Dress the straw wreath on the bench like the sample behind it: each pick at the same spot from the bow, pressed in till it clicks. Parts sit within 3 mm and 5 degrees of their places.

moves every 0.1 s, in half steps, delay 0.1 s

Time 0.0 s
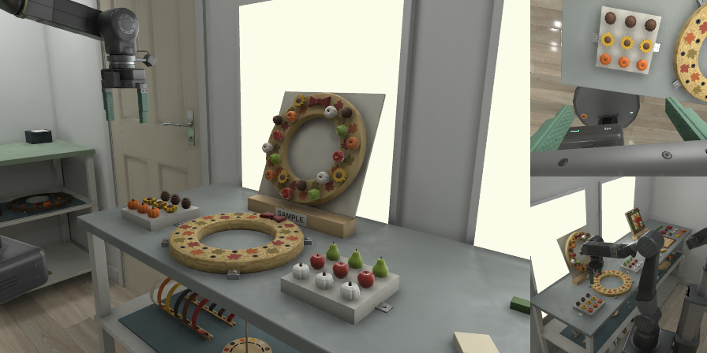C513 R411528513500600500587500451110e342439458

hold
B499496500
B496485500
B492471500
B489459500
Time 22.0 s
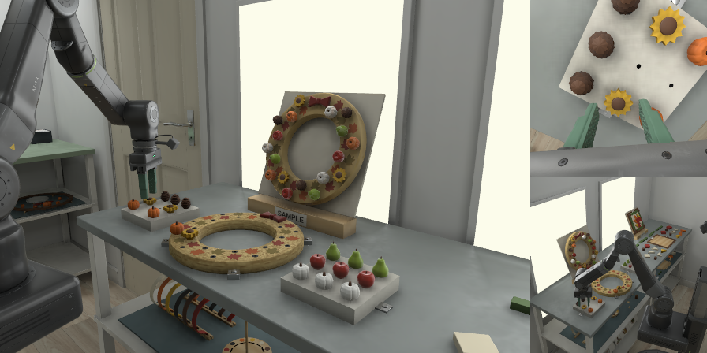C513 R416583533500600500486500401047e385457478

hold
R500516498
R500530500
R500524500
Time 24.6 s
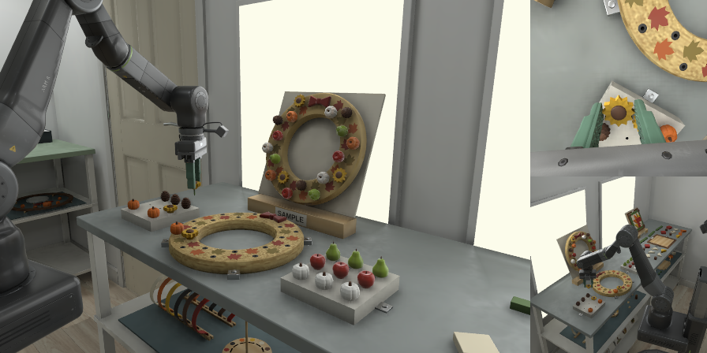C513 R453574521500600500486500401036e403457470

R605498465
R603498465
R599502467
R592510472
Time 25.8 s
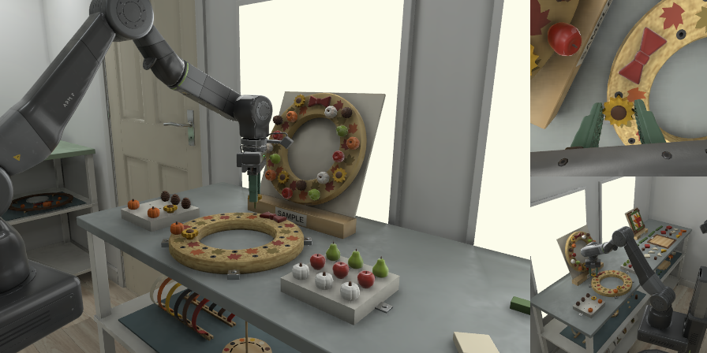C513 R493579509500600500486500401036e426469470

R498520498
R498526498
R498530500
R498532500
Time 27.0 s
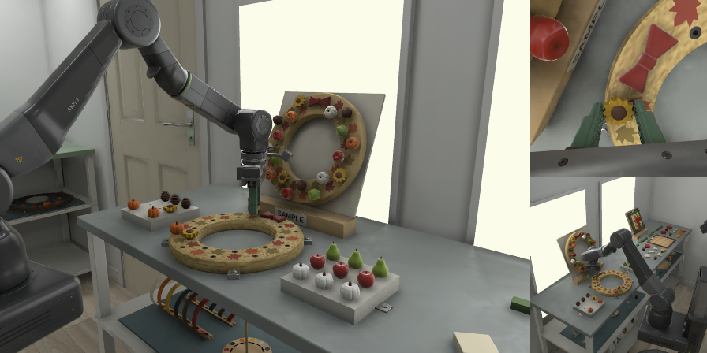C513 R493588509500600499486500401036e429473473

R498494498500500500510
hold
hold
hold
hold
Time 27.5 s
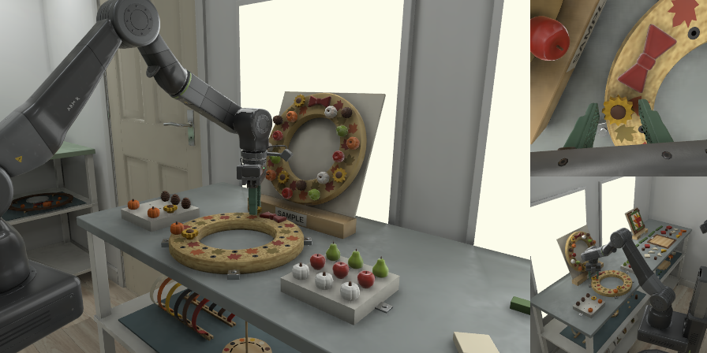C513 R493587509500600500486500401046e429472472

hold
R498488500
R498464500
R484456505500492500494
R461470515500480500500
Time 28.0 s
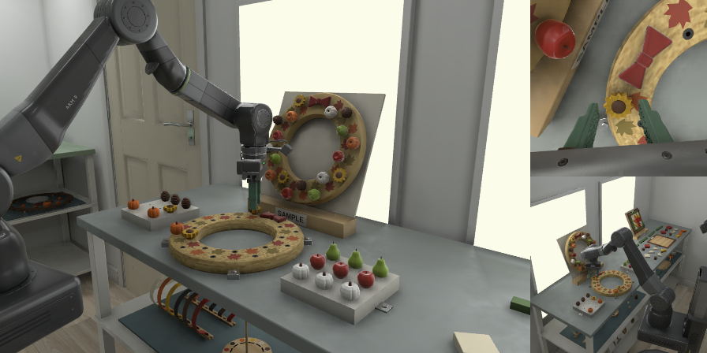C513 R492583509500600499486500401046e428471471

R436486530500470500500
R419494537500468500500
R411496540500468500500
R409498542500468500500
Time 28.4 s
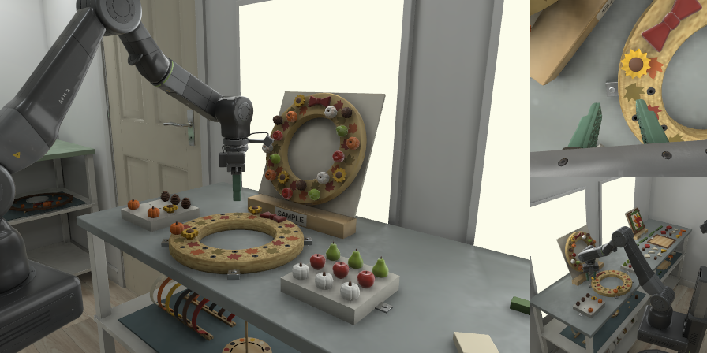C513 R478580516500600499508499400040e419466472

R409498542500468502500
R409498542500468502500
R409498542502466500500
R409498542500466500500
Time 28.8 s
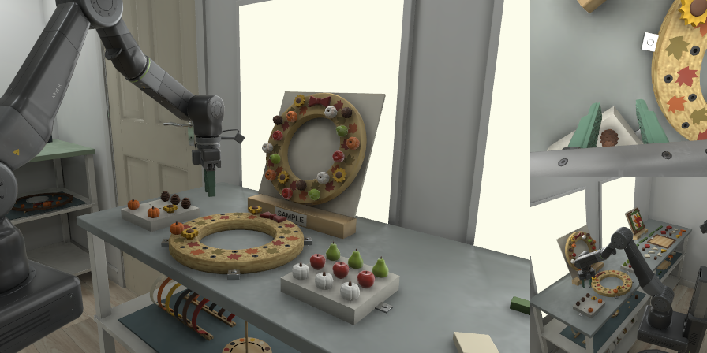C513 R458580526500600500533499405040e408462476

R409498542500468500500
R409498542500468502500
R413500540500468502500
R417500538500468500500
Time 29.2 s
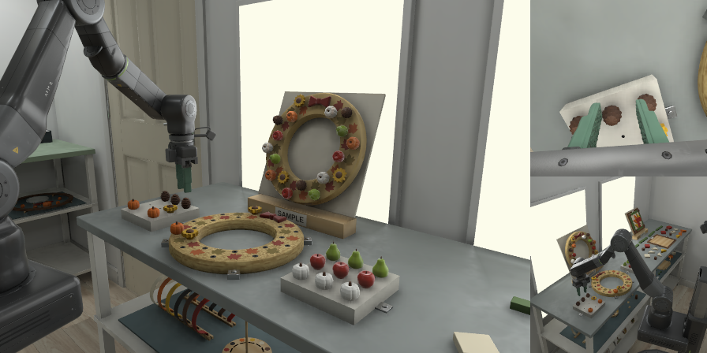C513 R439580535500600499555499417040e398461479

R429500532502476500500
R448502523
R469504513500498502500
R486502505
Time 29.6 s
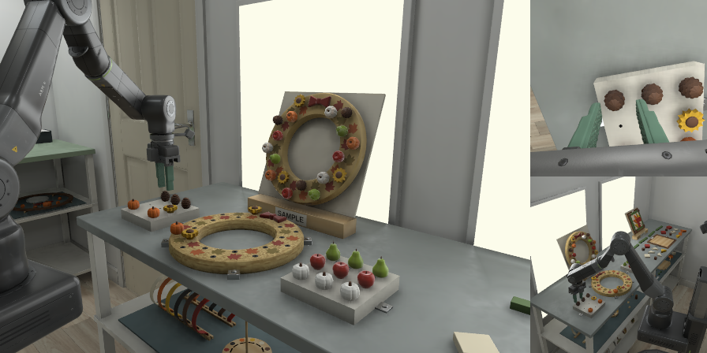C513 R425580542501600500566500425040e390460481

hold
hold
R502512498
R504524498
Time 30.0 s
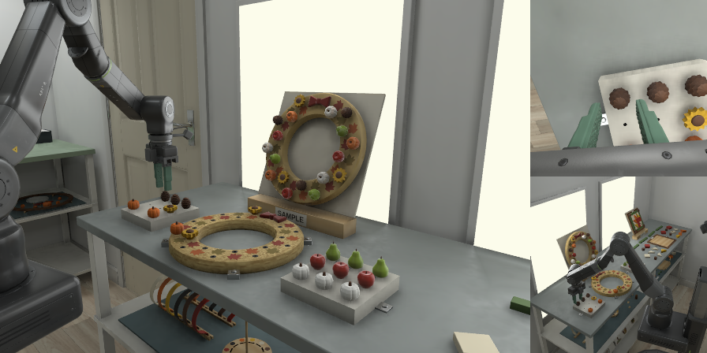C513 R424581542500600500566500425040e389461482

R504530498
R502528498
R500520496
R500510498
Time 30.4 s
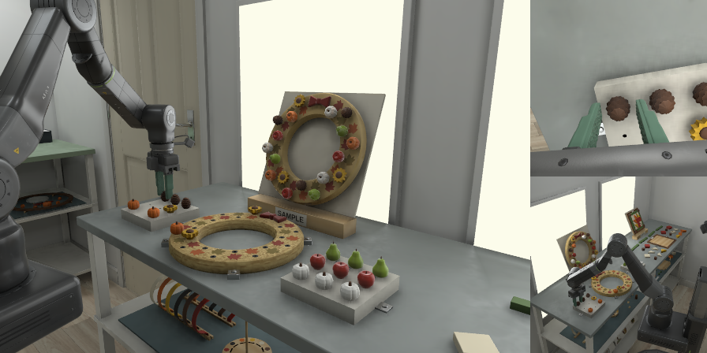C513 R425588542500600500566500425040e391463485

R500504498
hold
hold
R498498498500500500474
hold
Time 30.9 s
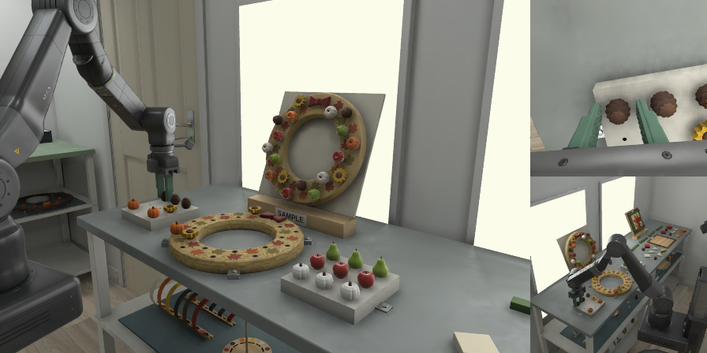C513 R425589542500600500566500425040e391464486

hold
hold
R500494498500500500490
R500474498500500500490
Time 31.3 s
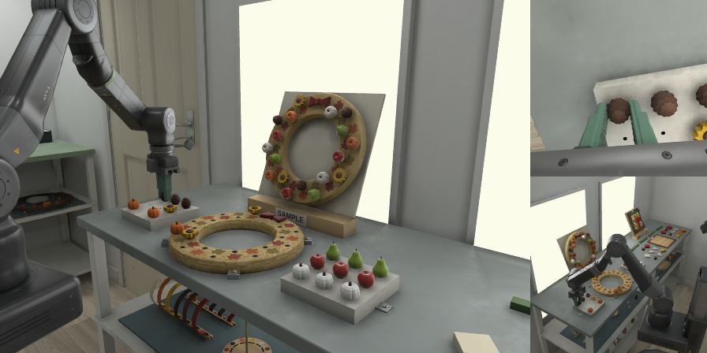C513 R424588542500600500566500425025e391464486

R502452496500500500490
R507438483
R515440467
R529456439
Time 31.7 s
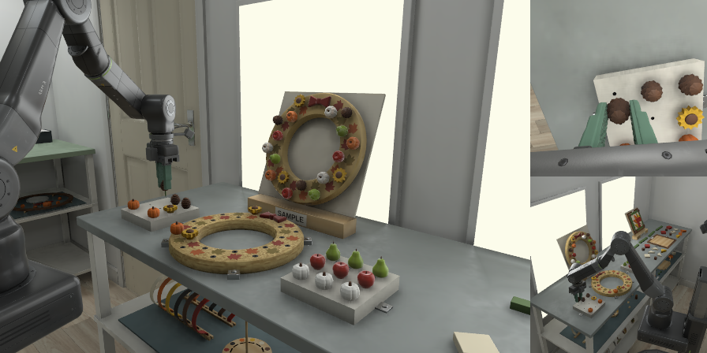C513 R426578540500600500566500425025e390460481

R541478416
R546492404
R545496402
R544498404
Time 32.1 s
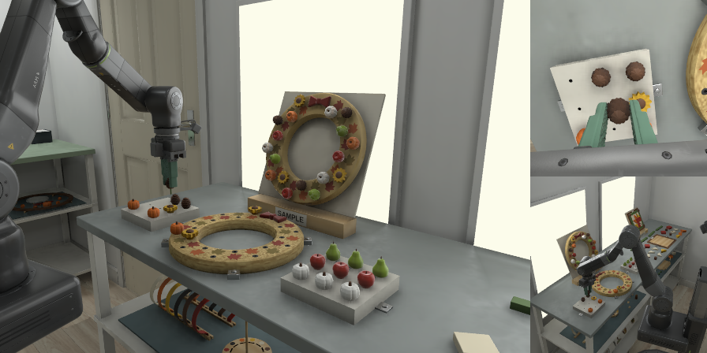C513 R434574522500600500566500425025e392453469

R544498404
R546500404
R546498404
R543498402
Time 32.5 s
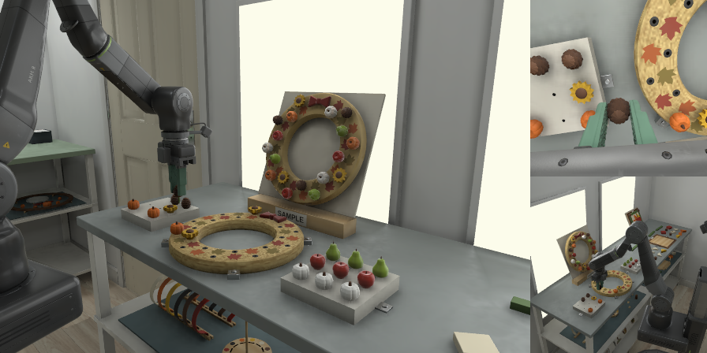C513 R445574501499600500566500425025e396449459

R544498404500500498500
R546500404
R546500404
R544500404
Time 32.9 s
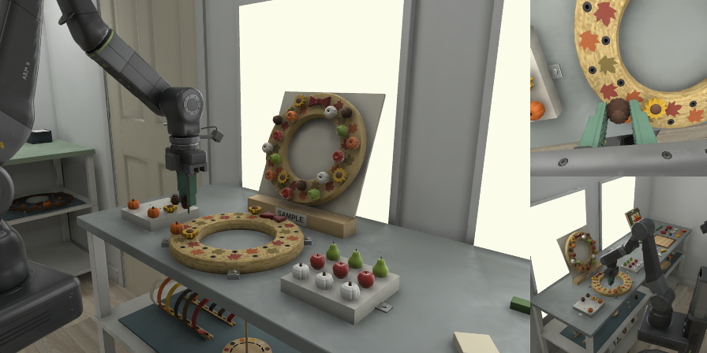C513 R455574479500600500566500425025e400447449

R544500406
R542504408
R539510416
R527522441
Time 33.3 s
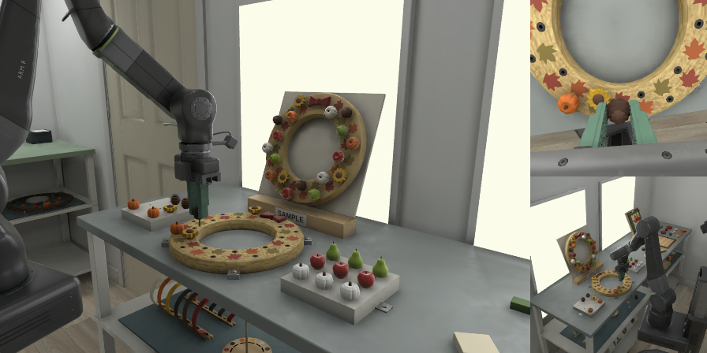C513 R464575459500600500566500425025e405446442

R515528469
R505520488
hold
R498500500
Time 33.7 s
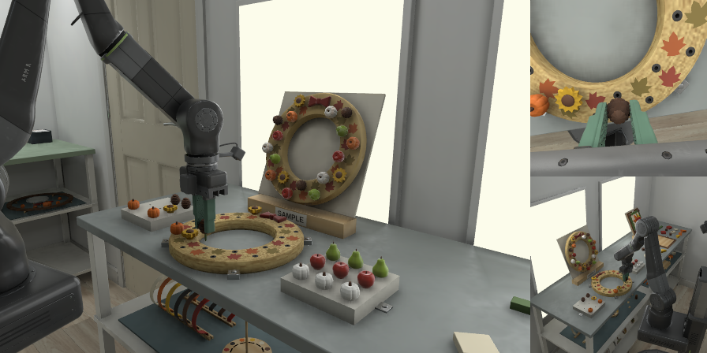C513 R467579453500600500566500425025e411448440

hold
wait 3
R496498502
hold
hold
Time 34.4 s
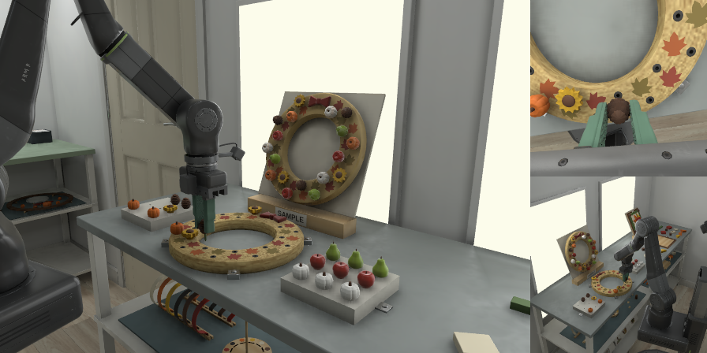C513 R467579453500600500566500425025e411448441

hold
R498510498
R498522498
R498530498
R498532500
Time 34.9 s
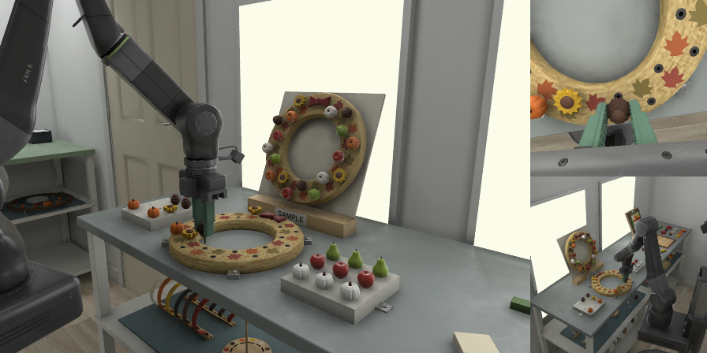C513 R467582453500600500566500425025e412449442

R498532500
R498528500
R498520500
R498514500
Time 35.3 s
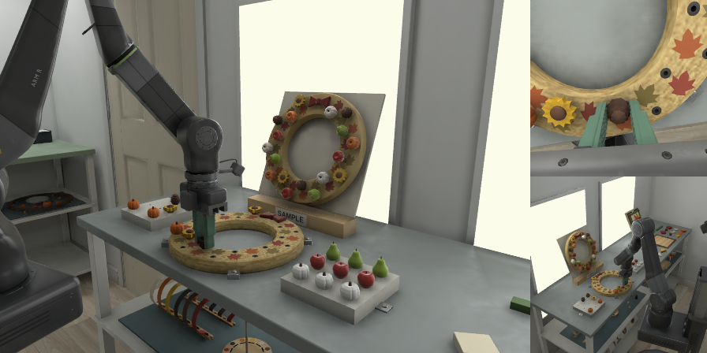C513 R467588453500600500566500425025e417452444

R498506500
R498496500
R498494500
hold
